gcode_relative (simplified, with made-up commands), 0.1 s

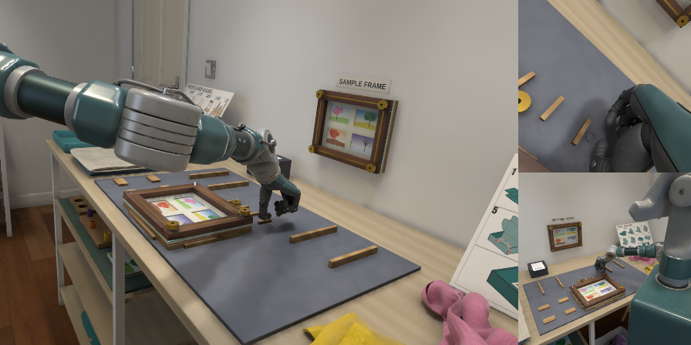R 569 -494 828, 1 0 -100, 95 -31 0, 11, tips 17 29 107, 17 65 108, 6 44 74, -10 40 66, -21 39 60. Base. Camera -231 -837 1188, 86 43 -27, 47 -88 10

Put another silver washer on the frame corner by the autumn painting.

G91 G1 X0.0 Y0.0 Z0.0 A0.0 B0.0 C0.0 S10.5
